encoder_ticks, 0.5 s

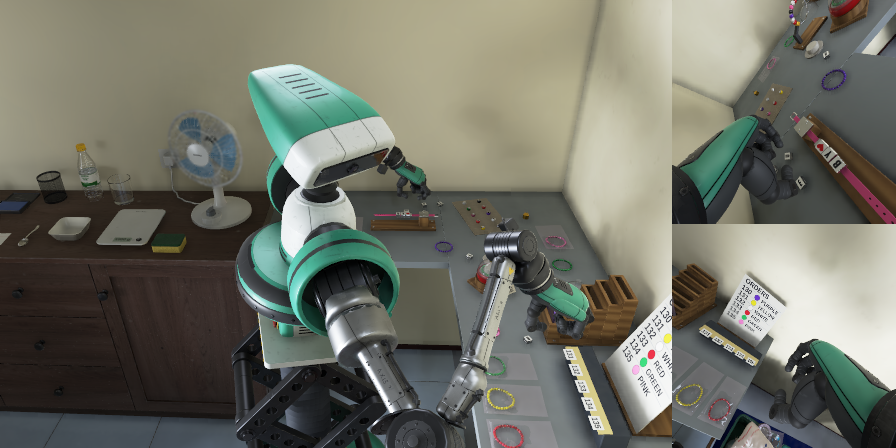R joints 23 72 12 137 66 -103 52, 389 -319 317, 1 1 -100, 97 -26 0, 17, tips 17 24 106, 17 69 108, 6 43 74, -10 40 66, -21 39 60. L joints 90 93 -106 77 125 -40 -64, 431 597 77, 5 13 -99, -90 45 1, 16, tips 17 -25 106, 17 -69 108, 7 -43 74, -10 -40 66, -22 -39 59. Torso joints 279. Base. Camera -112 -980 1022, 15 83 -53, 98 -19 -3
2309,2867,2181,3605,2798,876,2642,17,17,24,106,17,69,108,6,43,74,-10,40,66,-21,39,60,3067,3102,838,2923,3475,1588,1318,16,17,-25,106,17,-69,108,7,-43,74,-10,-40,66,-22,-39,59,279,0,0,2048

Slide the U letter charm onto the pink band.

2309,2866,2181,3605,2798,876,2642,17,17,24,106,17,69,108,6,44,74,-10,40,66,-21,39,59,3021,3104,880,2988,3133,1694,1933,17,17,-25,106,17,-69,108,7,-43,74,-10,-40,66,-21,-39,59,279,0,0,2048
